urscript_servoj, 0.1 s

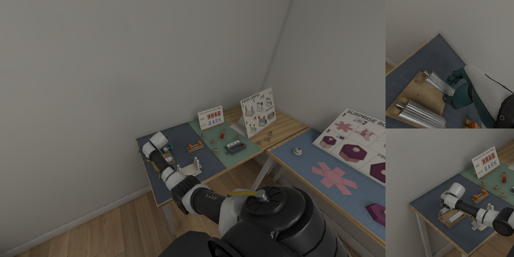R joints 36 1 54 -19 -56 14, 632 -296 57, -4 -19 -98, 98 -22 0, 22, tips 15 28 124, 24 65 125, 7 66 125, -10 42 56, -22 41 51. Torso joints 420. Base. Head -41 39. Camera 61 -59 731, 58 -50 -64, -65 -76 0
servoj([0.6340, 0.0160, 0.9468, -0.3343, -0.9796, 0.2484])
rq_move(195)
set_thumb([0.015, 0.028, 0.124])
set_index([0.024, 0.065, 0.125])
set_middle([0.007, 0.066, 0.125])
set_ring([-0.010, 0.042, 0.056])
set_little([-0.022, 0.041, 0.051])
set_torso([0.420])
set_base([0.000, 0.000, 0.0000])
set_head([-0.7122, 0.6874])

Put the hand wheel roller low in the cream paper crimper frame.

servoj([0.6277, 0.0171, 1.1289, -0.3022, -1.1470, 0.1841])
rq_move(234)
set_thumb([0.017, 0.051, 0.117])
set_index([0.022, 0.053, 0.122])
set_middle([0.006, 0.055, 0.121])
set_ring([-0.010, 0.043, 0.056])
set_little([-0.021, 0.041, 0.052])
set_base([0.000, 0.000, 0.0003])
set_head([-0.7093, 0.6874])
